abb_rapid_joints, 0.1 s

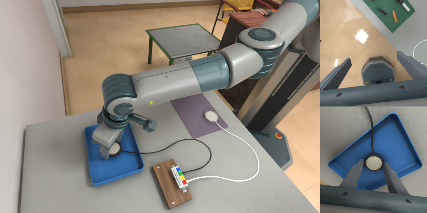R joints 83 23 99 37 81 72 41, 641 -761 19, -3 -21 -98, 99 -16 0, 56. L joints 109 6 -92 66 107 -98 61, 672 -22 313, 0 0 -100, 0 -100 0, 128. Torso joints 662. Camera 900 -586 542, -67 -10 -74, -24 97 9
T_ROB_R: MoveAbsJ [83.2,22.8,99.0,36.7,81.0,71.7,41.3], vmax, fine, tool0;
T_ROB_R: g_MoveTo 55.8;
T_ROB_L: MoveAbsJ [109.1,6.3,-91.5,65.9,107.1,-98.1,60.7], vmax, fine, tool0;
T_ROB_L: g_MoveTo 128.0;
Set_torso [662.0];

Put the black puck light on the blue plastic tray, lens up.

T_ROB_R: MoveAbsJ [83.1,22.9,99.0,36.2,81.0,71.8,41.7], vmax, fine, tool0;
T_ROB_R: g_MoveTo 78.4;
T_ROB_L: MoveAbsJ [109.1,6.2,-91.5,65.9,107.1,-98.2,60.7], vmax, fine, tool0;
